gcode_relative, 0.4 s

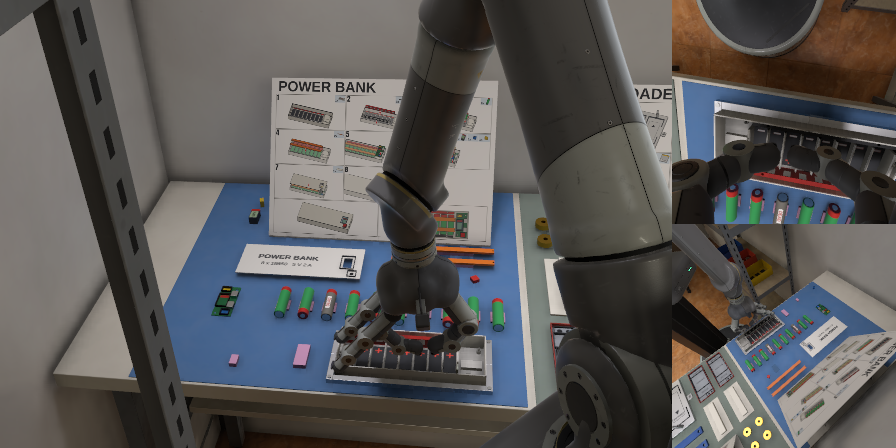R 446 -118 60, -6 -8 -100, 65 75 -10, 6, tips 0 -16 158, 30 125 157, 0 13 160, -30 125 157. Base. Camera -150 449 860, 67 -47 -57, -60 -79 -5

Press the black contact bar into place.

G91 G1 X-1.7 Y-1.3 Z0.4 A-0.6 B0.8 C-4.7 S6.1
